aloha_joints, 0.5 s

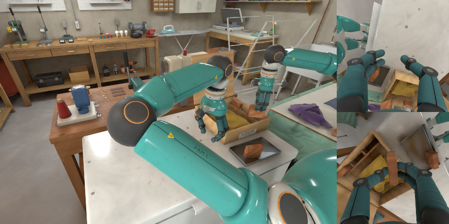R joints 136 73 -78 106 -65 99 102, 467 -174 1012, 0 0 -100, -80 59 0, 14, tips 0 -16 145, 12 15 147, -12 16 146. L joints 151 78 -87 120 -54 93 92, 383 160 1030, 0 -1 -100, 95 30 -1, 34, tips 0 26 146, 12 -25 146, -12 -25 147. Torso joints 356. Base. Camera -3 492 1424, 77 -35 -53, -42 -91 0
[2.634, 1.363, -1.520, 2.102, -0.947, 1.629, 1.602, 0.27, 0.000, 0.026, 0.146, 0.012, -0.025, 0.146, -0.012, -0.025, 0.147, 2.373, 1.273, -1.359, 1.846, -1.130, 1.731, 1.772, 0.11, 0.000, -0.016, 0.145, 0.012, 0.015, 0.147, -0.012, 0.016, 0.146, 0.356, 0.000, 0.000, 0.000]

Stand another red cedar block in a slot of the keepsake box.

[2.636, 1.363, -1.519, 2.101, -0.946, 1.631, 1.602, 0.27, 0.000, 0.026, 0.146, 0.012, -0.026, 0.147, -0.012, -0.025, 0.147, 2.392, 1.278, -1.428, 1.729, -1.154, 1.737, 1.905, 0.00, 0.000, 0.006, 0.134, 0.012, -0.003, 0.139, -0.012, -0.001, 0.139, 0.355, 0.000, 0.000, 0.000]
